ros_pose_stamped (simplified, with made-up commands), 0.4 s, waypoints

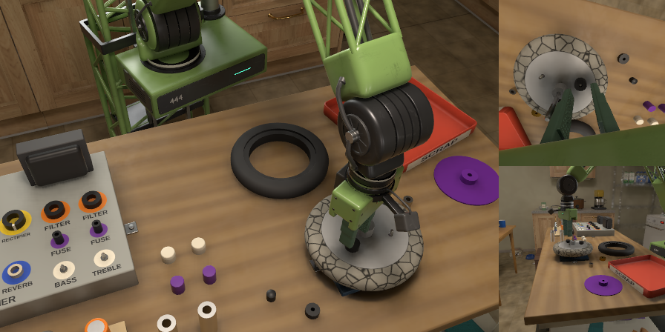R 817 -91 98, 0 0 -100, 18 -98 0, 30. Base. Camera 1106 -507 769, -55 40 -73, 58 81 0
pose: {position: {x: 0.8173, y: -0.0905, z: 0.0978}, orientation: {x: 0.996, y: 0.093, z: -0.002, w: 0.002}}
gripper: {position: 0.0303}
base: {forward: 0.0000, left: 0.0000, turn_left: 0.000}

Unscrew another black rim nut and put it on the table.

pose: {position: {x: 0.8166, y: -0.0886, z: 0.0657}, orientation: {x: 0.999, y: 0.054, z: 0.000, w: -0.002}}
gripper: {position: 0.0297}
base: {forward: -0.0002, left: -0.0002, turn_left: 0.000}
